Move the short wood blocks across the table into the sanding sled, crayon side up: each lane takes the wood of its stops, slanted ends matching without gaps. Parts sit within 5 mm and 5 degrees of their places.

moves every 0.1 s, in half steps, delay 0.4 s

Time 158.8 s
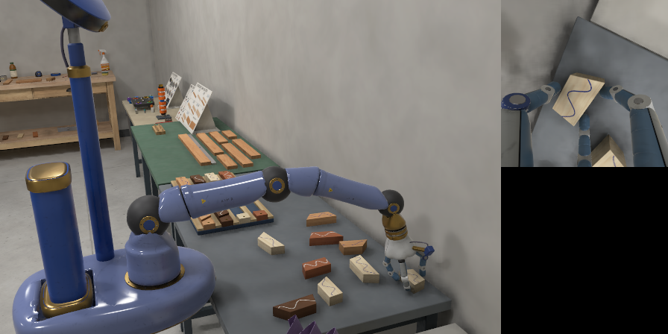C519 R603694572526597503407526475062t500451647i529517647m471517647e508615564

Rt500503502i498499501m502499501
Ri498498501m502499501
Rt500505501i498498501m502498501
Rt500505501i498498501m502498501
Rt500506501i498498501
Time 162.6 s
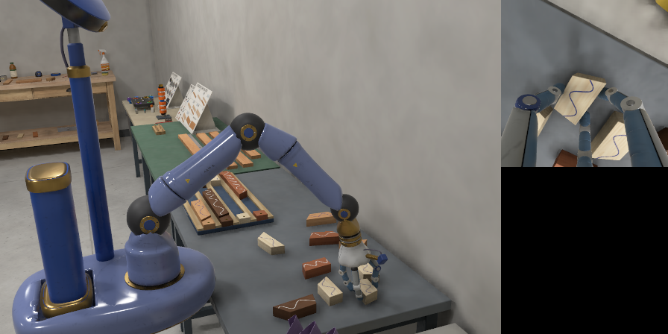C519 R566692558521598502406520473052t500458651i525516650m474516651e492578562

Rt500501500i500499500m500499500
Rt500499500i501500500m499500500
R498498500t500499500i501501500m499501500
R498484500t500498499i502501499m498501499
R496466499t500498499i503501499m497501499e485480492
R496450499t500497499i505502499m495502499
R498446500t500498498i508503498m493504498
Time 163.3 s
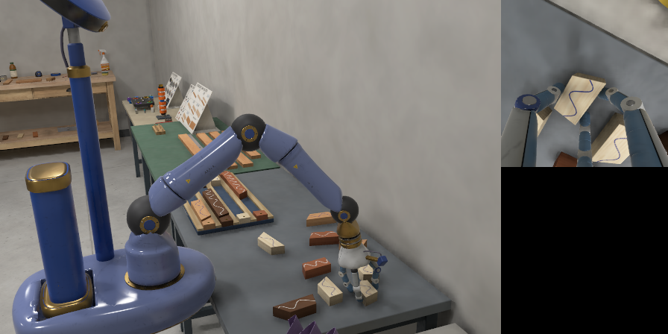C519 R566693558521598502406521473054t500457651i525517650m474516651e492578562

R502460500498492501500t500497497i510504497m491505497
R504478501495480503500i509504498m492505498
R504490501493462502500t500500499i505503499m495503499
R506494501489446502500t500503499m498501499
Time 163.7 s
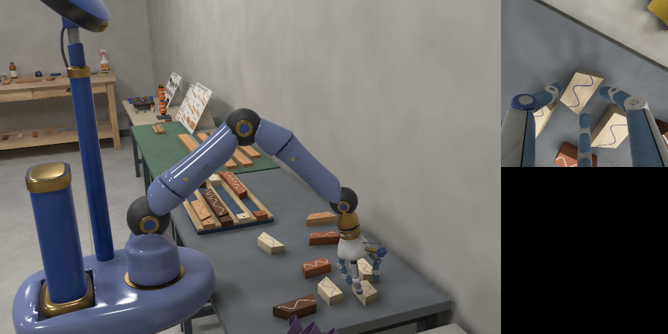C519 R566685558521598502406521473061t500454650i529518649m470518650e489575561

R506496499487430503500t500504499
R508498502485422504500
R508498502485418504500
R510498502486416505500i500499500
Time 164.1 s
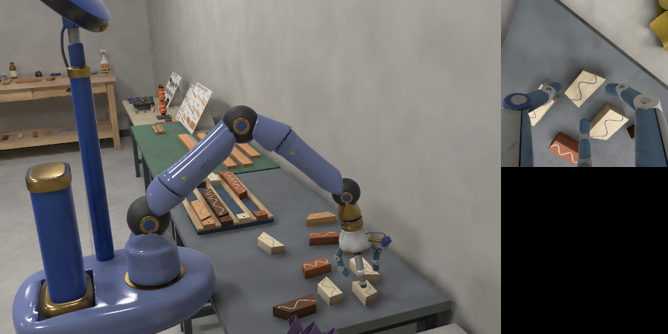C519 R566681558520598502411519458074t500452647i538522647m462522647e488573560

R508500502488416505500
R508500502489418503500
R508500502489418503500e513514472
R510500502491416504500
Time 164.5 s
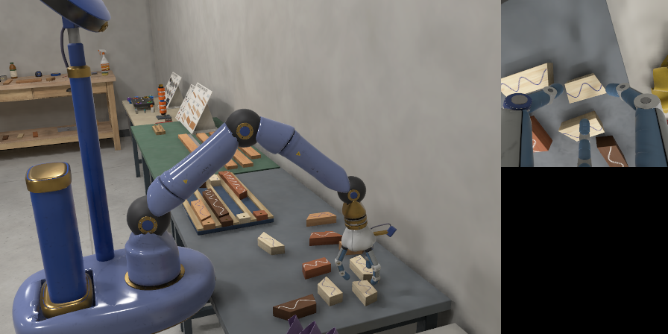C519 R568680559516599502447510416073t500456646i538523647m462522647e490574557

R510500502490416506500
R508500502490416506500
R507500504493416504500
R508502502495416505500
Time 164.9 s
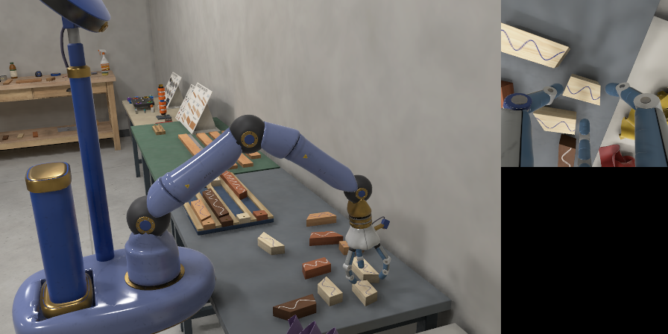C519 R570680559511599501514500401072t500456646i538522647m462522647e492577552

R508502502495416505500
R508502502495418505500
R510500502497416505500
R510502502497418505500
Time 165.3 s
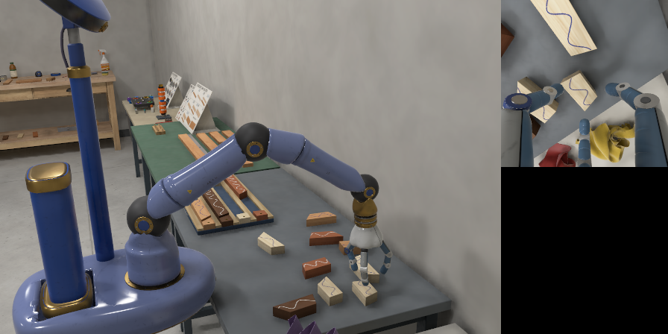C519 R571680560507600501570496429072t500456646i538522647m462522647e495581547

R508502502497428505500
R506500501499440504500
R504500501500458502500
R502500500500474502500
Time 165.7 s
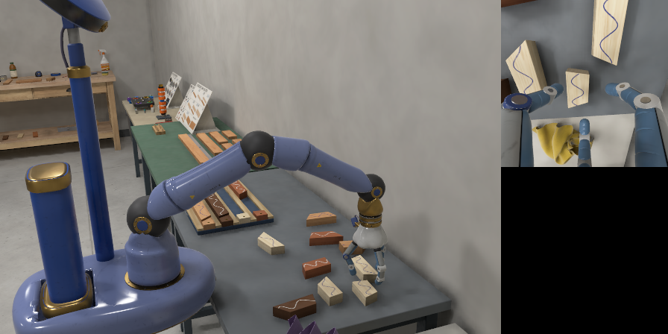C519 R573681560503600501599497483072t500456646i538522647m462522647e498585544

R500500502500488502500
hold
hold
Rt500495500i495497500m504497500
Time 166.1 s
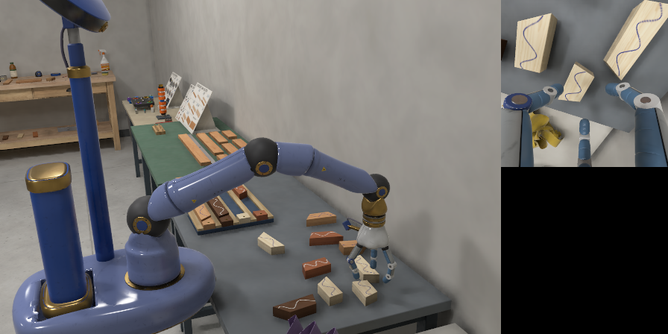C519 R574681560501600500597499523072t500456646i538522647m462522647e500589542

hold
Ri495498500m504497500
Rt500499500i495498499m504498500
Ri495498499m504498500
Rm504498500
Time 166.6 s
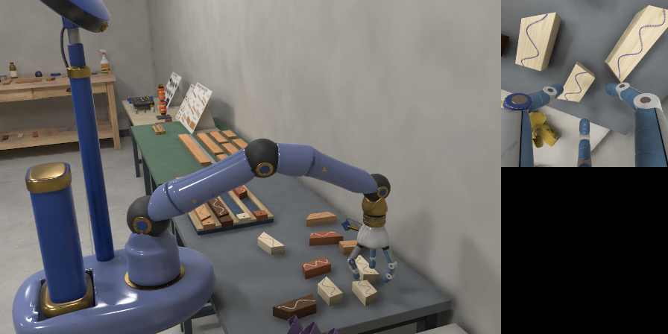C519 R574681561500600500596500526072t500455646i538521647m462522647e500590542

Ri498499500m503498500
hold
hold
R498520500e505510489
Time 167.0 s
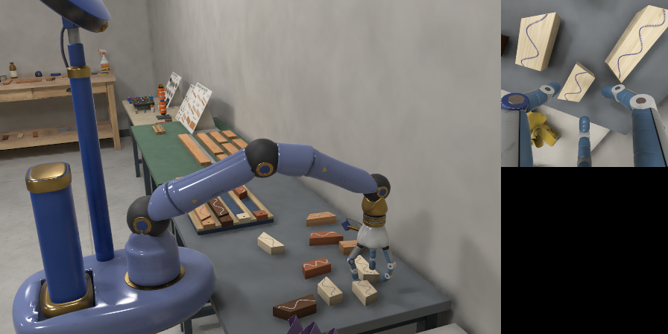C519 R574681561500600500596500526066t500451646i531518646m467519647e500590542

R496540499502500499500e507514487
R498546500
R498538500
R500528500
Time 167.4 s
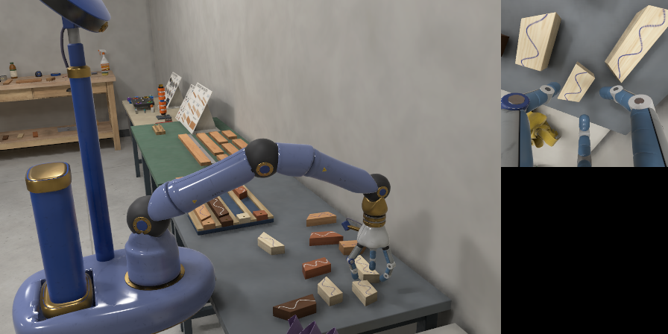C519 R574681561500600500596500526062t500451646i529517646m470517647e500590542

R500518500
R500508500
hold
hold
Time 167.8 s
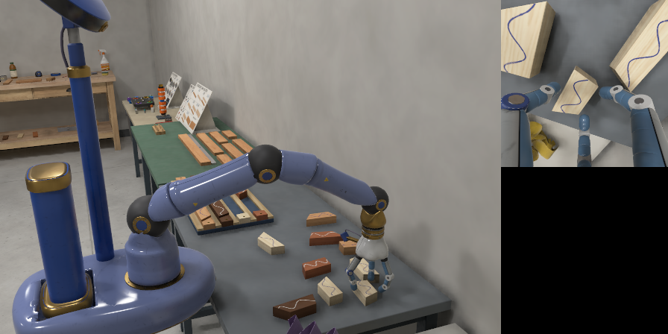C519 R574690561500600501597499526062t500451646i529517646m470517647e502593541

Rt500507500i498498501m503499501
Rt500503502
Rt500503502i498498501
Rt500503502i497499501m502498501
Ri497499501m502498501
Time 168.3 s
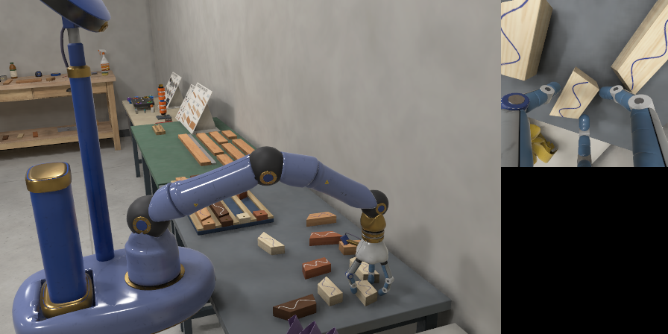C519 R574692561500600501597499526062t500452646i529517646m470517647e503594541

Rt500503502m502498501
Rt500503502i498498501m503499501
Ri498498501
Rt500507500
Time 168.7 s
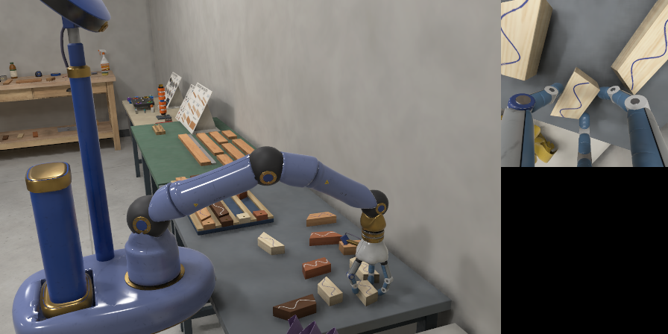C519 R574692561500600501596499526055t500456648i527515648m473516648e503594541

Ri498497500m503498500
Ri498496500m503497500
Rm502496500
R500498500
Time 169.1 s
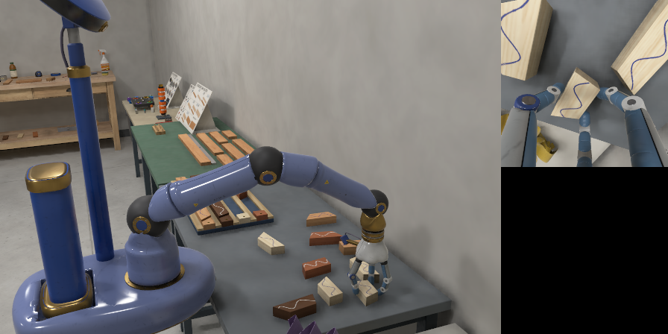C519 R574692561500600501596499526051t500457651i525515649m475515649e502594541

R500488500
R500476500
R500456500
R498440501
R491438510
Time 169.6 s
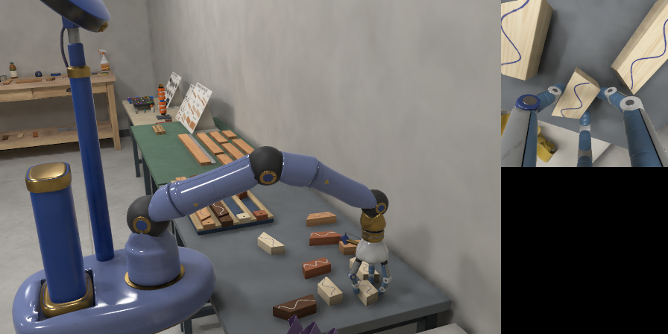C519 R574692561500600501596499526049t500458651i524515650m476515650e502594541

R482442524
R465458549
R450472572500498502500
R436482594
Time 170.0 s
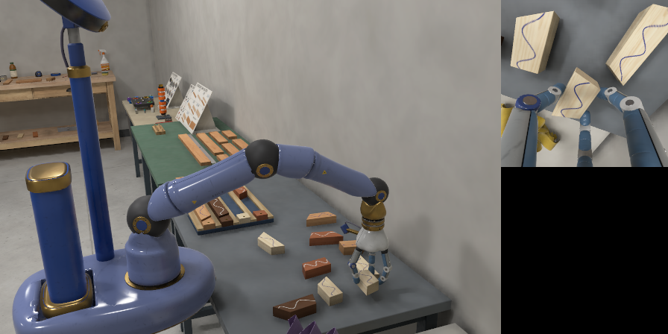C519 R574682561501600501596499526049t500458651i524515650m476515650e500590541

R427488604e471460536
R423492607
R422496609500498500500
R424498609
